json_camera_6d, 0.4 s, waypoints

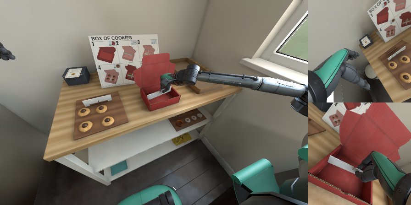R 50 -72 591, -17 56 81, -43 -78 45, 0, tips 15 37 124, 17 51 126, 6 44 69, -10 41 61, -22 40 55. L -431 -104 278, -5 70 71, 34 68 -65, 96, tips 15 12 123, 21 -106 124, 4 -106 125, -13 -107 122, -28 -104 102. Base. Camera 428, 5 -71 -71
{"right": {"position": [0.050, -0.072, 0.591], "rotation": [-0.885, 0.278, -0.373, -0.435, -0.780, 0.450], "gripper": 0.000, "thumb": [0.015, 0.037, 0.124], "index": [0.017, 0.051, 0.126], "middle": [0.006, 0.044, 0.069], "ring": [-0.010, 0.041, 0.061], "little": [-0.022, 0.040, 0.055]}, "left": {"position": [-0.431, -0.104, 0.278], "rotation": [0.940, -0.210, 0.269, 0.338, 0.684, -0.647], "gripper": 0.096, "thumb": [0.015, 0.012, 0.123], "index": [0.021, -0.106, 0.124], "middle": [0.004, -0.106, 0.125], "ring": [-0.013, -0.107, 0.122], "little": [-0.028, -0.104, 0.102]}, "base": [0.000, 0.000, 0.000]}

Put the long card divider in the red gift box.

{"right": {"position": [0.050, -0.051, 0.609], "rotation": [-0.940, 0.184, -0.287, -0.310, -0.813, 0.493], "gripper": 0.000, "thumb": [0.016, 0.041, 0.123], "index": [0.017, 0.048, 0.124], "middle": [0.006, 0.044, 0.069], "ring": [-0.010, 0.041, 0.062], "little": [-0.021, 0.040, 0.055]}, "left": {"position": [-0.431, -0.104, 0.278], "rotation": [0.939, -0.207, 0.274, 0.340, 0.677, -0.653], "gripper": 0.096, "thumb": [0.015, 0.012, 0.123], "index": [0.021, -0.106, 0.124], "middle": [0.004, -0.106, 0.125], "ring": [-0.013, -0.107, 0.122], "little": [-0.028, -0.104, 0.102]}, "base": [0.000, -0.001, -0.001]}
